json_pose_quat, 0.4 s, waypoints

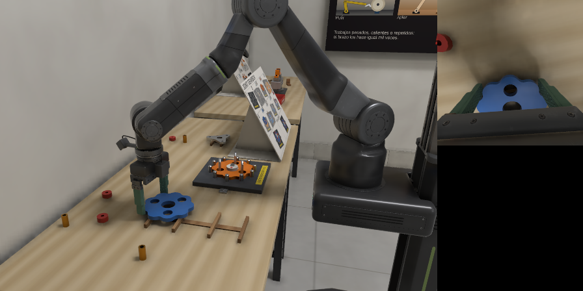R 579 260 27, 0 0 -100, -13 -99 0, 99. Base. Camera 184 1013 494, 26 -90 -35, -96 -27 0
{"arm": {"position": [0.579, 0.260, 0.027], "rotation": [0.000, 0.998, -0.066, 0.000], "gripper": 0.099}, "base": [0.000, 0.000, 0.000]}

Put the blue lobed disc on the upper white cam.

{"arm": {"position": [0.570, 0.242, 0.092], "rotation": [0.000, 0.994, -0.108, 0.002], "gripper": 0.086}}
